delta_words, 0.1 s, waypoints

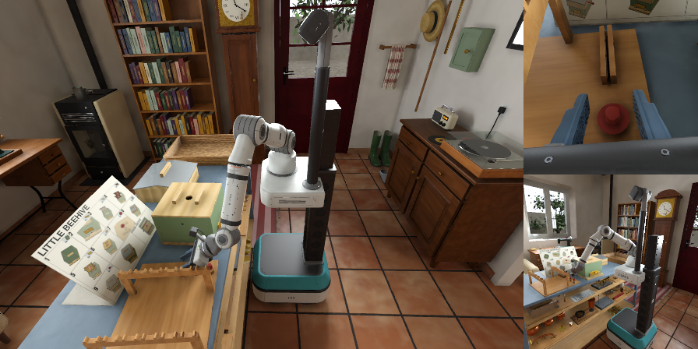R -321 759 573, -82 57 -3, -3 0 100, 45. Base. Camera 1647, -2 55 84, 100 4 0

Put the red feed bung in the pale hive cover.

R left 1 down 24 tipaway 0 B500500500
